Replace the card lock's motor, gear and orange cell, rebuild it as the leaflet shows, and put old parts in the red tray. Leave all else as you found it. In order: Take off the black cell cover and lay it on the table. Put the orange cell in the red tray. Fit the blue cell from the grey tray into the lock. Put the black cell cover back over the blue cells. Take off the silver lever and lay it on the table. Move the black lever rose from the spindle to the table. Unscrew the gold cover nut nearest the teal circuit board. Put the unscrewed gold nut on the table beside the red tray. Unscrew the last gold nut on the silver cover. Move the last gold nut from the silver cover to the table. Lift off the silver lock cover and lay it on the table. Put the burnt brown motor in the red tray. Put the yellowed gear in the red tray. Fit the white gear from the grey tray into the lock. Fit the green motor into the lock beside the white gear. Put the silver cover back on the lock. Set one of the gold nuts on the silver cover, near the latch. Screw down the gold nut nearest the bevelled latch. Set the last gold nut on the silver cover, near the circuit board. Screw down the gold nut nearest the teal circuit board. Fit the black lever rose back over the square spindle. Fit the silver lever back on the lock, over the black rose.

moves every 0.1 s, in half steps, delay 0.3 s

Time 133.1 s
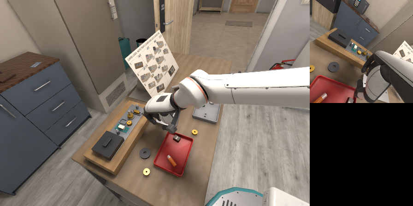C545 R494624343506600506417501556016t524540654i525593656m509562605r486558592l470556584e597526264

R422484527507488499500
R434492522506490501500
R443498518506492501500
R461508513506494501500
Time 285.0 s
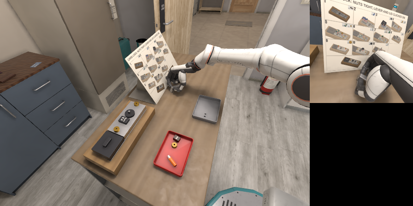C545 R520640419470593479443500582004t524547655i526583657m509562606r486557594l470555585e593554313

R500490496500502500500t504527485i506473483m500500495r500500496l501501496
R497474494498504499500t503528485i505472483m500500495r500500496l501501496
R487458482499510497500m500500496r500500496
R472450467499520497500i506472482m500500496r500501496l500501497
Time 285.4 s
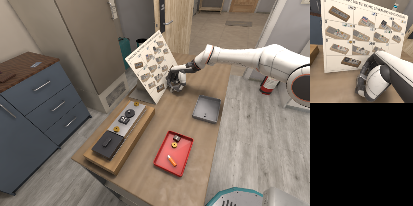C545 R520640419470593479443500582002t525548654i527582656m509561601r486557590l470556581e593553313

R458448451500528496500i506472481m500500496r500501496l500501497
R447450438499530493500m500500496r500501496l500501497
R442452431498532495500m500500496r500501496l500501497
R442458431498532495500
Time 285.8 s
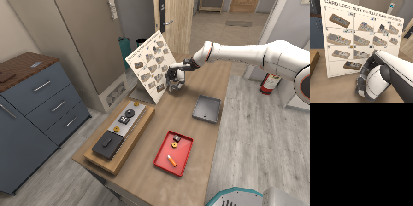C545 R515632415469593481453502588002t524548655i526581657m509562596r486558585l470558577e592546304

R442462433497532494500m500501497r499502498l500501498
R439462432497532494500
R436464428497532494500t505528484m500502498r499502498
R436466428497534494500
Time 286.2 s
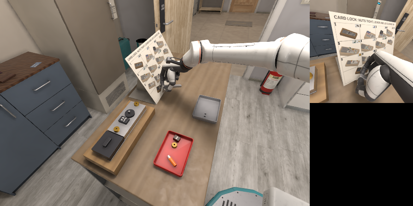C545 R503623401468594488476505597002t524548655i526581657m509562591r486559581l469559574e588538291

R435466427496534495500
R433468426494534494500
R433474426494534494500
R435478427494532494500
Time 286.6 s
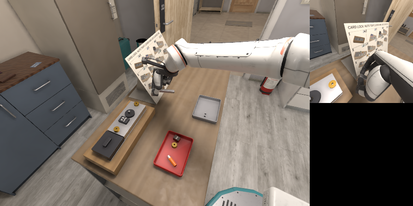C545 R488616386468594493502508600003t524548655i526581657m509564589r485560580l469559572e583536282

R441482432495530497500
R449490442495526497500
R458498451495522497500
R470508466495516497500
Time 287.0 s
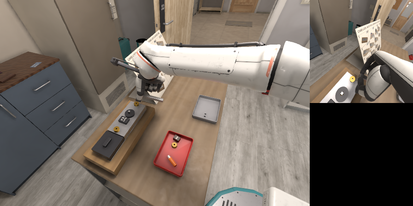C545 R474610371469595498528511595003t524548655i526581657m509564589r485561580l469559572e573540279

R481512476496512500500
R492508489
hold
hold
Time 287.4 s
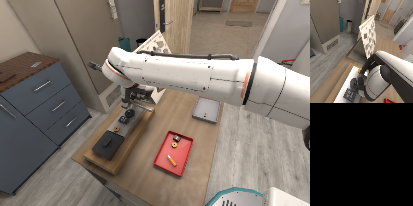C545 R465611362469595500543513589003t524548655i526581657m509564589r485561580l469559572e565544278

R503498499
hold
R504498502
R504498502
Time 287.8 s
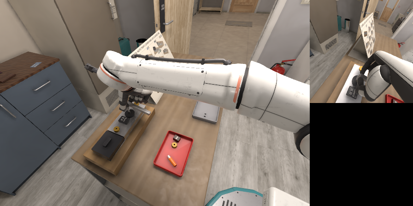C545 R465612361469595500544514589003t524548655i526581657m509564589r485561580l469559572e565545278

hold
R503498499
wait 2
R504504502498502495500
R504514502498504487500
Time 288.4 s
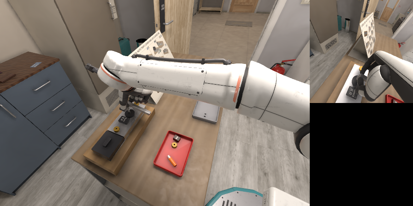C545 R465612362469595500543514589003t524548655i526581657m509564589r485561580l469559572e565545278

R502518501498504487500
R502514501
R502506501
R501500498
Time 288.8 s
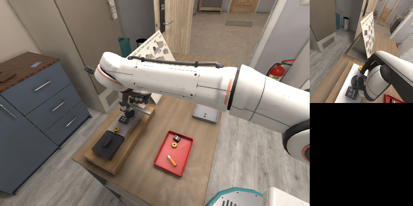C545 R465615362476597499547513588003t524548655i526581657m509564589r485561580l469559572e561548280

R496498495
R491498495
R491498495504500493500
R491498495507500483500
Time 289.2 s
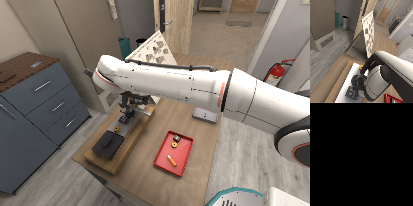C545 R464616362475597499547513588003t524548655i526581657m509564589r485561580l469559572e560549280

R491498495509500475500
R495498497510500473500
R499502497508500481500
R506506501
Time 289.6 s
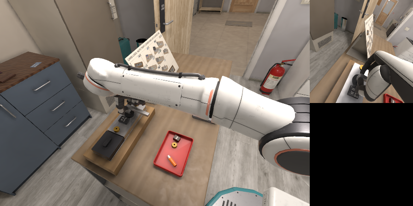C545 R463616361489599504548502588003t524548655i526581657m509564589r485561580l469559572e553556281

R510506503
hold
hold
hold
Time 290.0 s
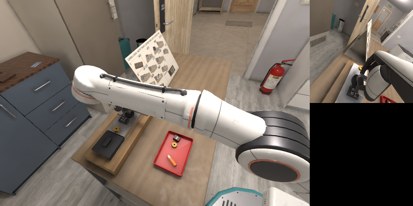C545 R464617361494600507548497588003t524548655i526581657m509564589r485561580l469559572e549560281

hold
R503504499
R503510499
R503512499
R504514500
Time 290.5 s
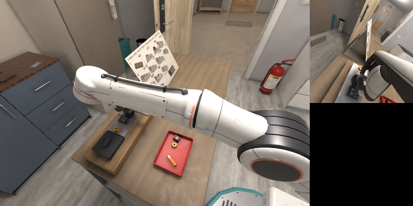C545 R464617361494600507548497588003t524548655i526581657m509564589r485561580l469559572e550560281

R502518501499500497500
R502520501
hold
R504516502
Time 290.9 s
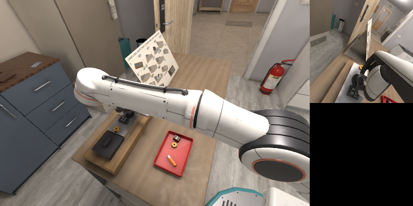C545 R464618361494600507548497588003t525548654i526581657m509564589r485561580l469559572e550560281

R504504502
R504492500
R504490500
hold
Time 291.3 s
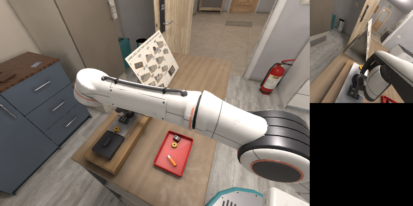C545 R464619361495600507548497588003t525548654i526581657m509564589r485561580l469559572e549561281

hold
Rt502515493i503485492
R504490502t500500499i500499500
Rt500499500i500501500
Rt500498500i499502500
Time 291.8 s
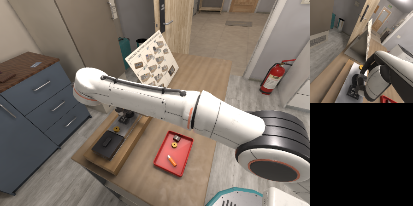C545 R464618361495600506548497588003t525548655i526581657m509564589r485561580l469559572e549561281

Rt500499499i499502499
R503498499t500498499i499503499
R503498499t500492500i499510499m500499506r500500504l501497503
R503494499t499486501i498514499m500499508r500498505l500498504
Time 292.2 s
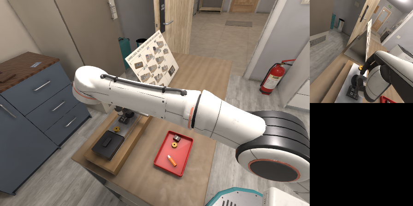C545 R464617362495600507548496588008t524545655i525583657m509564589r485561580l469559572e549561281

R503482499t495485507i497517503m500499508r500497510l501497508
R506466497t495488514i497515511m500500508l501500505
R521452486t496495509m500499508r500500505l501500503
R539446473t499499503r500500503l501500502
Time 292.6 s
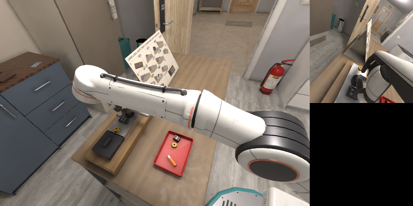C545 R464616362495600507548497588027t523532657i524598657m509563596r486558586l469557577e549561281

R556448462t500500499m500500503r500500503l500500502
R564456457l500500502
R560464459t502499500m500500501r500500502l500500502
R550472465
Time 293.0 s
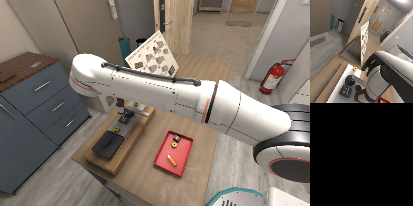C545 R473604355495600507548497588037t520526666i521607667m509562605r486557592l469556582e557550277

R542478472
R535484478l501499501
R520490488
hold
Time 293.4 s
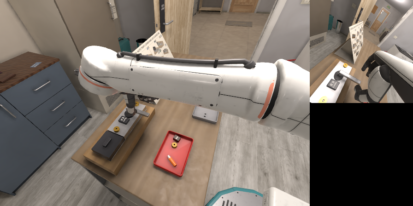C545 R483598348494600507547496588038t521526666i521607667m509562605r486557594l469556584e569539270

hold
hold
hold
R503498499
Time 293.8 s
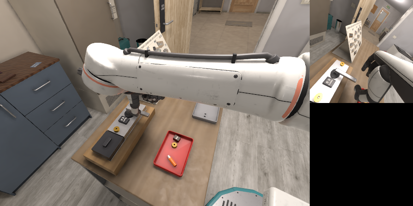C545 R484598347495600507548497588038t521526666i521607667m509562605r486557594l470555584e571538269

hold
hold
hold
hold
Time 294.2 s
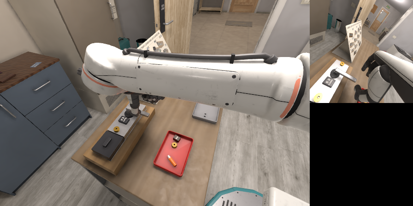C545 R484598347495600506548497588038t521526666i521607667m509562605r486557594l470555584e571538269

hold
hold
hold
hold
